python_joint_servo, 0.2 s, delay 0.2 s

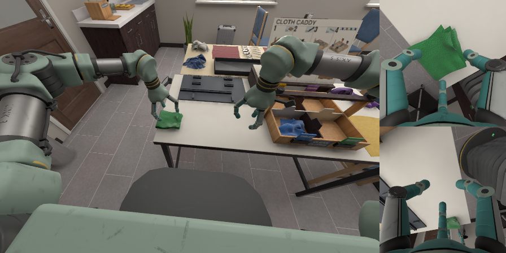R joints 103 43 -98 111 -115 106 85, 462 -199 140, 0 0 -100, -63 77 0, 59, tips 0 -38 147, 33 19 147, -32 18 147. L joints 97 37 -106 91 -99 81 -62, 543 160 70, 0 -22 -98, 1 -98 22, 91, tips 0 53 147, 46 -27 147, -46 -27 147. Torso joints 353. Base. Head 5 52. Camera 101 7 530, 61 5 -79, 9 -100 0
right.servo_j([1.795, 0.749, -1.709, 1.941, -2.004, 1.847, 1.476])
right.gripper.move(0.059)
right.move_thumb(0.000, -0.038, 0.147)
right.move_index(0.033, 0.019, 0.147)
right.move_middle(-0.032, 0.018, 0.147)
left.servo_j([1.694, 0.638, -1.849, 1.582, -1.734, 1.410, -1.081])
left.gripper.move(0.091)
left.move_thumb(0.000, 0.053, 0.147)
left.move_index(0.046, -0.027, 0.147)
left.move_middle(-0.046, -0.027, 0.147)
torso.move(0.353)
base.move(0.000, 0.000, 0.000)
head.move(0.086, 0.908)

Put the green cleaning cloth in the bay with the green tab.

right.gripper.move(0.060)
right.move_index(0.032, 0.019, 0.147)
right.move_middle(-0.033, 0.018, 0.147)
left.servo_j([1.668, 0.730, -1.812, 1.568, -1.662, 1.390, -1.226])
left.gripper.move(0.096)
left.move_thumb(0.000, 0.056, 0.147)
left.move_index(0.048, -0.028, 0.147)
left.move_middle(-0.048, -0.028, 0.147)
